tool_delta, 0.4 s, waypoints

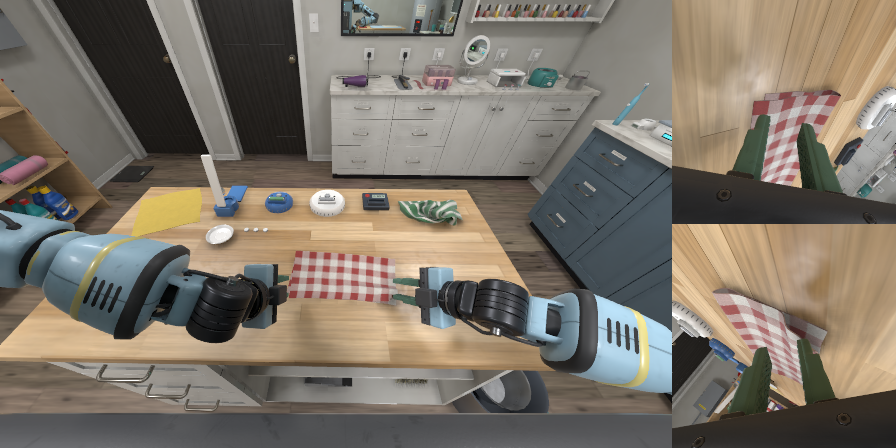R 149 501 285, -56 64 52, 0 63 -78, 26. L -122 484 281, 21 77 61, 0 -62 78, 27. Base. Head 0 45. Camera 1394, 0 71 71, 100 0 0

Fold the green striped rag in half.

R497476467480509512502 L505524471523501496500 B500500500
